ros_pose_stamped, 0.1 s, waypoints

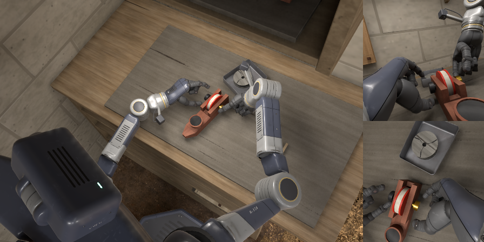R 569 13 66, -54 61 -58, 69 -7 -72, 36, tips 15 12 124, 15 82 125, 6 44 72, -10 40 65, -22 40 58. L 573 116 67, 51 -61 -61, -74 6 -67, 36, tips 15 -12 124, 15 -82 125, 6 -43 73, -10 -40 64, -22 -40 57. Base. Camera 96 -312 1165, 28 35 -89, 56 -82 -14
right_pose: {position: {x: 0.5691, y: 0.0126, z: 0.0661}, orientation: {x: -0.728, y: -0.509, z: 0.053, w: 0.456}}
right_gripper: {position: 0.0363}
right_thumb: {thumb_x: 0.0149, thumb_y: 0.0121, thumb_z: 0.1240}
right_index: {index_x: 0.0145, index_y: 0.0824, index_z: 0.1251}
right_middle: {middle_x: 0.0061, middle_y: 0.0444, middle_z: 0.0721}
right_ring: {ring_x: -0.0097, ring_y: 0.0400, ring_z: 0.0654}
right_little: {little_x: -0.0218, little_y: 0.0397, little_z: 0.0576}
left_pose: {position: {x: 0.5732, y: 0.1156, z: 0.0674}, orientation: {x: -0.524, y: 0.728, z: -0.441, w: 0.031}}
left_gripper: {position: 0.0358}
left_thumb: {thumb_x: 0.0149, thumb_y: -0.0120, thumb_z: 0.1242}
left_index: {index_x: 0.0151, index_y: -0.0821, index_z: 0.1253}
left_middle: {middle_x: 0.0063, middle_y: -0.0434, middle_z: 0.0735}
left_ring: {ring_x: -0.0096, ring_y: -0.0395, ring_z: 0.0637}
left_little: {little_x: -0.0220, little_y: -0.0400, little_z: 0.0574}
base: {forward: 0.0000, left: 0.0000, turn_left: 0.000}

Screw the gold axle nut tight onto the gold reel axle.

right_pose: {position: {x: 0.5593, y: -0.0054, z: 0.0827}, orientation: {x: -0.742, y: -0.538, z: 0.025, w: 0.398}}
right_gripper: {position: 0.0398}
right_thumb: {thumb_x: 0.0149, thumb_y: 0.0095, thumb_z: 0.1239}
right_index: {index_x: 0.0145, index_y: 0.0845, index_z: 0.1250}
right_middle: {middle_x: 0.0061, middle_y: 0.0434, middle_z: 0.0744}
right_ring: {ring_x: -0.0097, ring_y: 0.0401, ring_z: 0.0657}
right_little: {little_x: -0.0218, little_y: 0.0397, little_z: 0.0589}
left_pose: {position: {x: 0.5697, y: 0.1382, z: 0.0886}, orientation: {x: -0.540, y: 0.738, z: -0.403, w: 0.033}}
left_gripper: {position: 0.0393}
left_thumb: {thumb_x: 0.0149, thumb_y: -0.0096, thumb_z: 0.1238}
left_index: {index_x: 0.0151, index_y: -0.0841, index_z: 0.1250}
left_middle: {middle_x: 0.0063, middle_y: -0.0435, middle_z: 0.0737}
left_ring: {ring_x: -0.0097, ring_y: -0.0402, ring_z: 0.0645}
left_little: {little_x: -0.0220, little_y: -0.0400, little_z: 0.0589}
base: {forward: 0.0003, left: 0.0002, turn_left: 0.000}
